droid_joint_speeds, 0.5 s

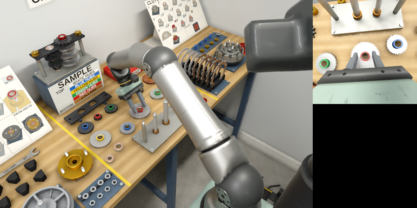R joints 15 58 1 66 -8 86 -11, 569 -164 27, -50 0 -86, 0 100 0, 43. Torso joints 547. Base. Camera -32 361 816, 49 -52 -70, -75 -66 -3

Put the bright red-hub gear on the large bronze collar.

[0.00, -0.06, 0.00, 0.01, 0.00, 0.05, -0.01, 0.83, 0.000, 0.000, 0.000, 0.000]
